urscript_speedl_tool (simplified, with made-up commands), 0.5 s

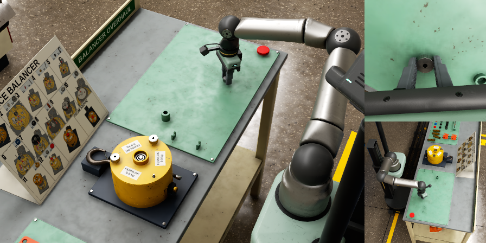R 141 1287 1376, 0 100 0, -31 0 95, 26. Camera 2236, -1 74 67, 100 1 0

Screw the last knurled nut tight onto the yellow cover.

speedl(in_tool([0.022, -0.024, -0.028, 0.00, 0.00, -0.14]), a=5)
rq_move(255)
